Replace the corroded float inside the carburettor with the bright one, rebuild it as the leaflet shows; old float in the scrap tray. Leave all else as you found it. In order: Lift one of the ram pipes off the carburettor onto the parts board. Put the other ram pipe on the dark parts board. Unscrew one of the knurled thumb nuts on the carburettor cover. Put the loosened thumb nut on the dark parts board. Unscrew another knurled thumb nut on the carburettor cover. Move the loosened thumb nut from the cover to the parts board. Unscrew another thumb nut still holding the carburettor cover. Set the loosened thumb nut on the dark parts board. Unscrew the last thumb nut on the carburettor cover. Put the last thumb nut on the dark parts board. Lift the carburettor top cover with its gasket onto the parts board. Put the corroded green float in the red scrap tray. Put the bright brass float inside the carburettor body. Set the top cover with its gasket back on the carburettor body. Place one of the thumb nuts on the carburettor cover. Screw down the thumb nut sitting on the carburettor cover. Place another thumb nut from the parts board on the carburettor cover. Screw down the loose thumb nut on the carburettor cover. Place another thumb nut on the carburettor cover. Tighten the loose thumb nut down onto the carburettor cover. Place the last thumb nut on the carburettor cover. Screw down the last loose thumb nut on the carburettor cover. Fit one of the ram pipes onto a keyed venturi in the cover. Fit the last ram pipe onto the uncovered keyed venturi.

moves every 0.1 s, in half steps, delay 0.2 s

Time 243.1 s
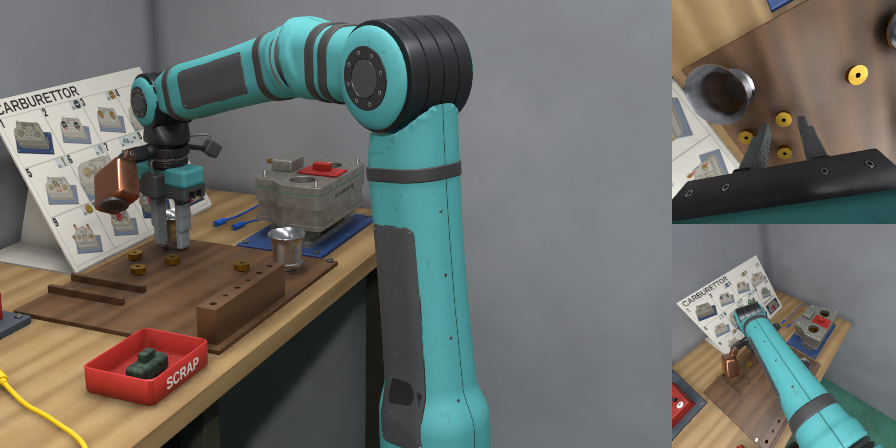C518 R434629626500600500583500444038

R501522498
R501536498
R501538498
R503530499
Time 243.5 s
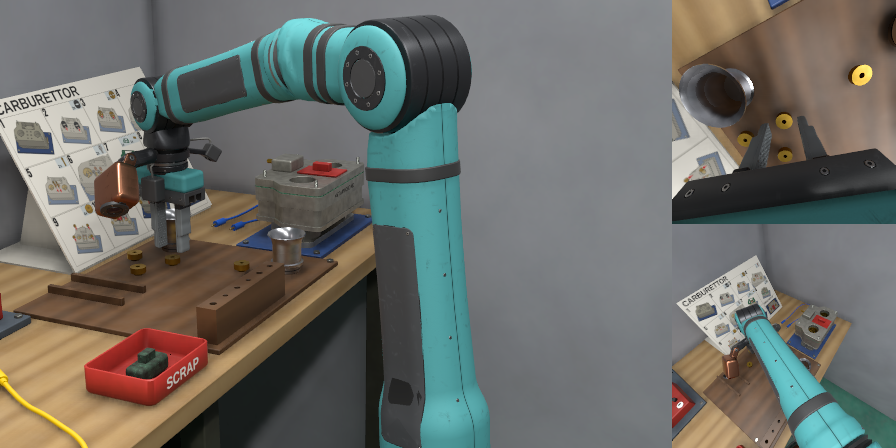C518 R434632627500600500583500444038

R503516499
hold
R501500498
R501498498500500500463
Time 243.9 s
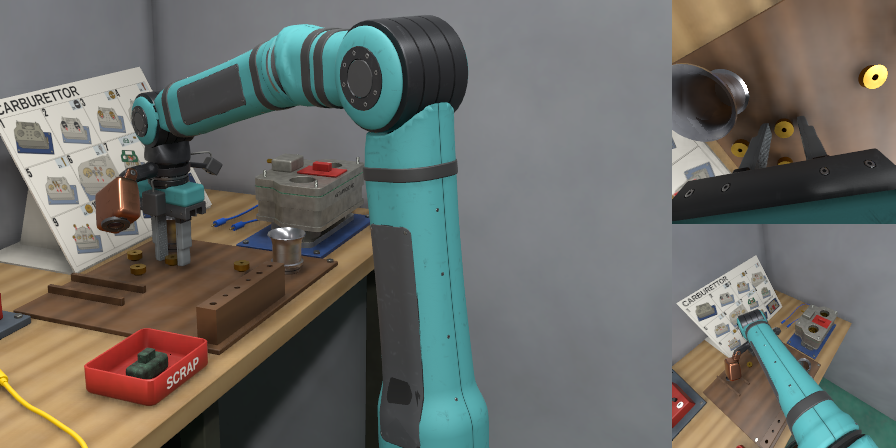C518 R434637627500600500583500444038

hold
hold
hold
hold
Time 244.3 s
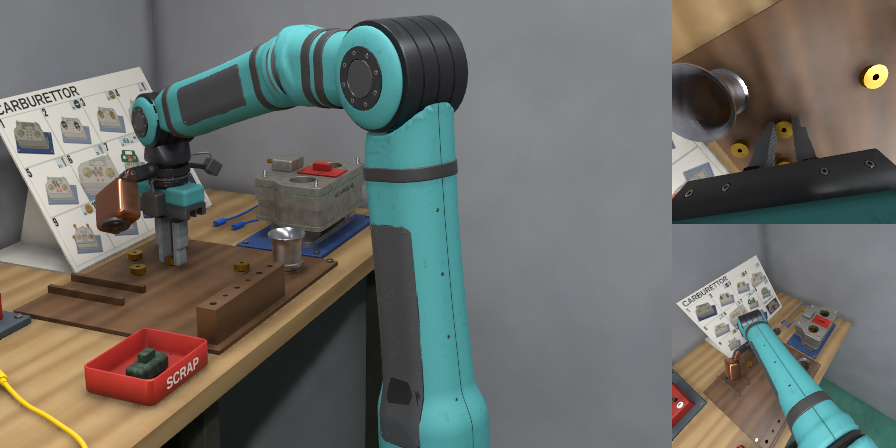C518 R434637626500600500583500444022

hold
R501474498500496500500
R503446499500492500500
R508406502500484500500
R518380504500476500500
R535364511500470500500
R556366517500468500500
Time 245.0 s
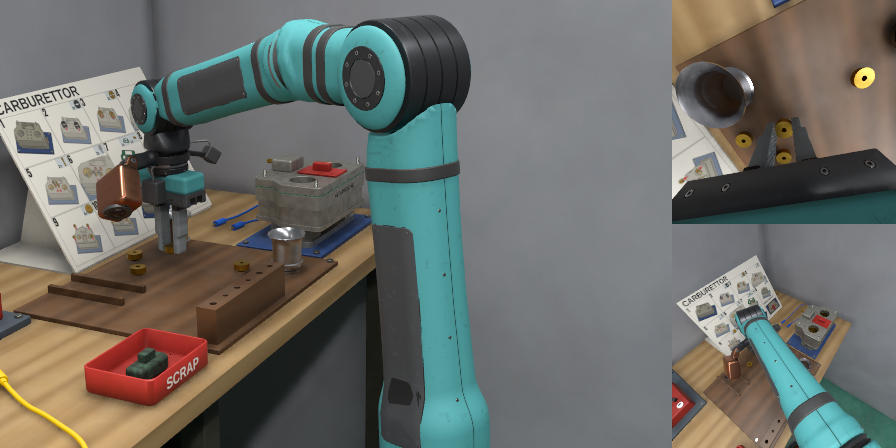C518 R434630627500600500585500447022

R586388529500468500500
R610416539500468500500
R630450544501468498500
R642474547501468498500
